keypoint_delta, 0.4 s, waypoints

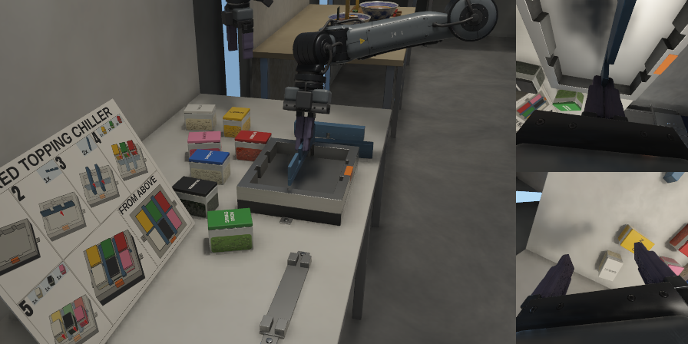R -62 383 1487, 0 100 0, 44 0 -90, 94. L 86 475 1021, -12 92 -37, 95 0 -30, 6. Base. Camera 594, -1 47 88, 100 2 0

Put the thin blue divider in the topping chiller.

R500500500 L502506516495499502505499499 B500500500
